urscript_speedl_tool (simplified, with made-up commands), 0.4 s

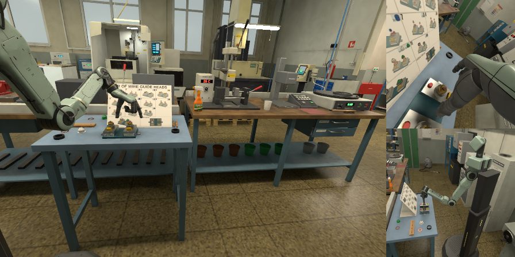R -360 340 1023, 0 100 0, 99 0 14, 81, tips 20 -12 148, 20 124 148, 8 53 89, -13 49 79. Base. Camera 1320, 2 37 93, 100 -5 0

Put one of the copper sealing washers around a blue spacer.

speedl(in_tool([0.001, -0.013, 0.000, 0.00, 0.00, 0.00]), a=5)
rq_move(103)
set_thumb([-0.001, 0.025, 0.004])
set_index([-0.001, -0.030, 0.005])
set_middle([0.000, 0.000, 0.000])
set_ring([0.000, 0.000, 0.000])
set_base([0.000, 0.000, 0.000])
